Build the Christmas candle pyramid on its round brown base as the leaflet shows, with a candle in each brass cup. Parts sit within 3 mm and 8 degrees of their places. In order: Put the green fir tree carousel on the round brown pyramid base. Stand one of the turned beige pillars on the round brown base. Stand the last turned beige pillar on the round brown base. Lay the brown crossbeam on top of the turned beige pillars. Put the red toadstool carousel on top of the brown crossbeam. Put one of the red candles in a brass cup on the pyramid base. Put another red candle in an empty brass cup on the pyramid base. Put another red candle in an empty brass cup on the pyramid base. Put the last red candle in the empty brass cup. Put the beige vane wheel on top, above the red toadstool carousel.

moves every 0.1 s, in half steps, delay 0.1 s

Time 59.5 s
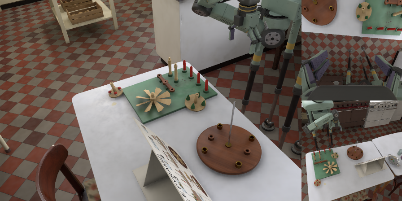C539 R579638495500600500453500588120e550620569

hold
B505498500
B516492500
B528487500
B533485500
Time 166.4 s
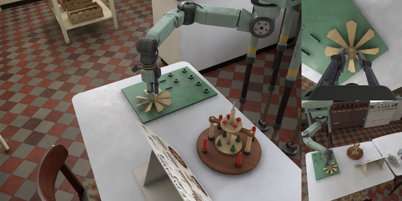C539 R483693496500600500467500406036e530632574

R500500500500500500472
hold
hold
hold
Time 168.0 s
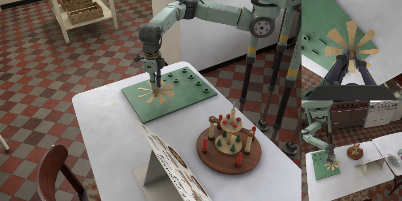C539 R491672488500600500463500407016e531621570

R550434446500504500500
R546446453500504500500e501476467
R529468470
hold
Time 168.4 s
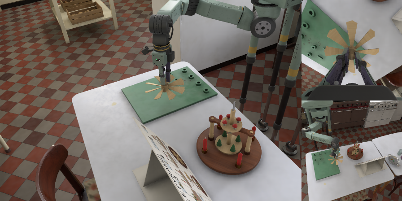C539 R499662480499600500461500408016e531615563

R500500500
hold
R503496497
R515482481500502500500
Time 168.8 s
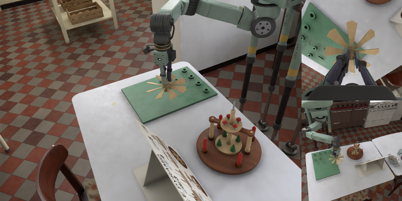C539 R500662480500600500461500408016e531615563

R532464464500504500500
R549450450500504500500
R557446441500504500500
R561444437500506500500
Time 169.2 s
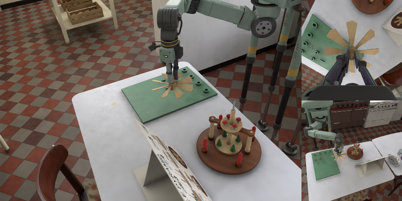C539 R509652470500600500458500409016e532610555

R566444433500506500500
R564446434500506500500
R566448433
R564452434500504500500
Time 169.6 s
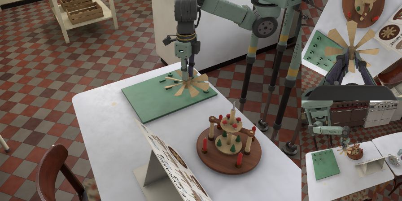C539 R525639454500600500454500411016e536602542

R566454433500506500500
R567456431500506500500
R568458430500506500500
R570462425499506499500
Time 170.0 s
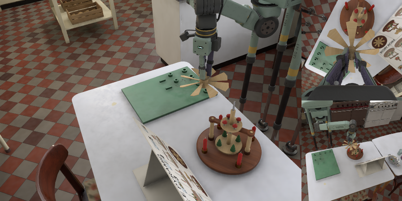C539 R538631441500600501451501413016e543597527

R571470427499504499500
R570482428499504501500
R567496431499506501500
R549516450
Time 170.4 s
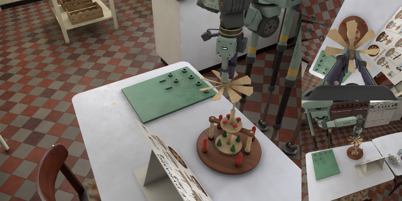C539 R553627426500600500447500415016e552595511

R525530471500502500500
R508524489
hold
hold
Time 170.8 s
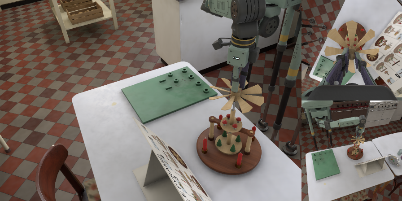C539 R556631422500600501446500416016e552596508

hold
R500510500e493510502
R500518500
R500524500
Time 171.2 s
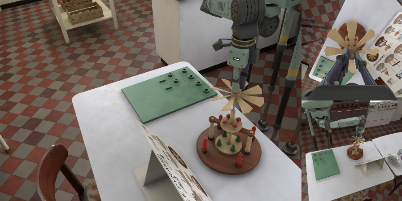C539 R556633422500600500447500415016e551598508

R500524500
R499526501
R499526501
R500524500
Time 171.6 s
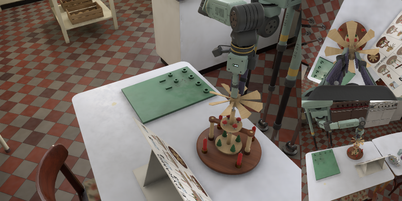C539 R556638422500600500447500415016e549600509

R500522500
R500514500
hold
hold
